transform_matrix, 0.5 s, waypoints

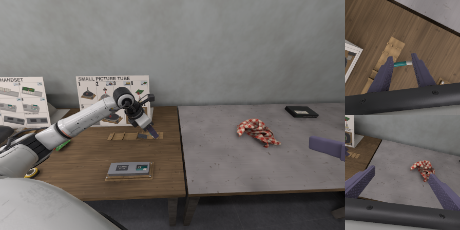R 426 -186 370, 70 46 -54, 56 -83 1, 128. L 493 327 76, 33 -15 -93, -42 -91 -1, 43. Base. Head 27 39. Camera 146 39 548, 69 35 -63, 45 -89 0
right matrix: 0.443 0.560 0.700 0.426 0.312 -0.828 0.465 -0.186 0.841 0.013 -0.542 0.370; gripper: 0.128
left matrix: 0.846 -0.420 0.329 0.493 -0.394 -0.907 -0.146 0.327 0.360 -0.006 -0.933 0.076; gripper: 0.043
base: 0.000 0.000 0.000
head: 0.471 0.681

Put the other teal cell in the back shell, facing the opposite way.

right matrix: 0.443 0.559 0.701 0.426 0.312 -0.829 0.464 -0.186 0.840 0.013 -0.542 0.370
left matrix: 0.427 -0.890 0.161 0.446 -0.830 -0.456 -0.320 0.311 0.358 0.003 -0.934 0.075; gripper: 0.033
head: 0.473 0.680
